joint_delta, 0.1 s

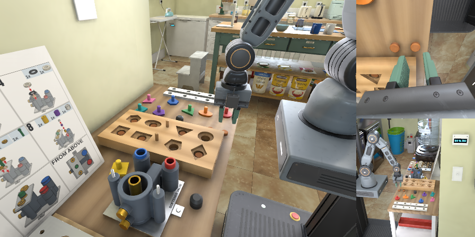R joints -11 14 142 0 24 91, 335 53 70, 0 0 -100, -98 -17 0, 29. Torso joints 511. Base. Camera 302 573 380, 30 -79 -54, -93 -36 2

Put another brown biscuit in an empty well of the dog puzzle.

R501512500496488508500 B500500500
